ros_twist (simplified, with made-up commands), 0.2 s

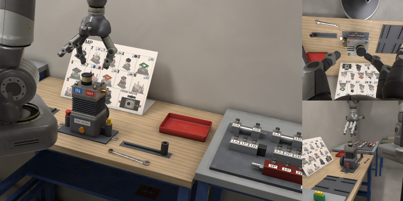R 394 233 1094, 0 1 -100, -67 75 0, 71, tips 0 -49 175, 30 125 157, 0 46 176, -30 125 156. Base. Camera -183 -1186 1596, 47 79 -39, 88 -47 9

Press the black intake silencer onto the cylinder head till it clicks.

twist: {linear: {x: 0.051, y: -0.161, z: 0.098}, angular: {x: 0.00, y: 0.00, z: 0.00}}
gripper: {position: 0.070}
thumb: {thumb_x: 0.000, thumb_y: 0.000, thumb_z: 0.000}
index: {index_x: 0.000, index_y: 0.000, index_z: 0.000}
middle: {middle_x: 0.000, middle_y: 0.000, middle_z: 0.000}
ring: {ring_x: 0.000, ring_y: 0.000, ring_z: 0.000}
cmd_vel: {linear: {x: 0.000, y: 0.000}, angular: {z: 0.00}}
